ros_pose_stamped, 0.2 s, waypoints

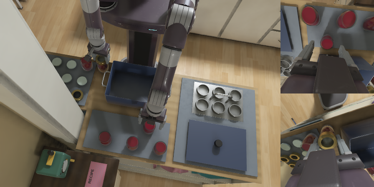R 302 -163 99, -1 0 -100, 11 99 0, 59. L 595 138 122, 18 -1 -98, -10 -99 -1, 84. Base. Camera 869 96 1080, -39 -3 -92, -18 98 4
right_pose: {position: {x: 0.3019, y: -0.1631, z: 0.0993}, orientation: {x: -0.055, y: -0.998, z: -0.001, w: 0.003}}
right_gripper: {position: 0.0587}
left_pose: {position: {x: 0.5946, y: 0.1375, z: 0.1221}, orientation: {x: 0.995, y: -0.051, z: 0.089, w: 0.000}}
left_gripper: {position: 0.0843}
base: {forward: 0.0000, left: 0.0000, turn_left: 0.000}

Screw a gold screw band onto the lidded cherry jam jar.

right_pose: {position: {x: 0.3019, y: -0.1637, z: 0.0993}, orientation: {x: -0.055, y: -0.999, z: -0.001, w: 0.002}}
right_gripper: {position: 0.0495}
left_pose: {position: {x: 0.5949, y: 0.1376, z: 0.1219}, orientation: {x: 0.995, y: -0.051, z: 0.089, w: 0.000}}
base: {forward: 0.0001, left: 0.0000, turn_left: 0.000}
